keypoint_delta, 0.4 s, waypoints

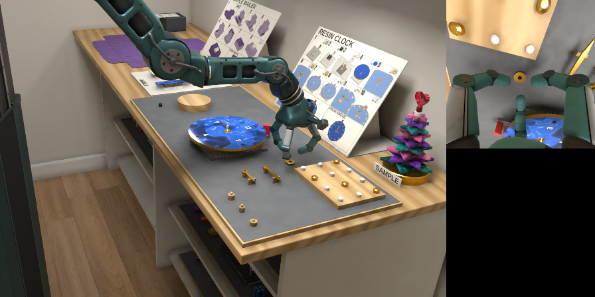R 198 588 1154, 0 100 1, -99 0 -16, 38, tips 0 -27 137, 24 14 136, -24 14 137. Base. Camera 1467, 2 45 89, 100 -4 0

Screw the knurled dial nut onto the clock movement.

R500529500t500499500i500500500m500500500
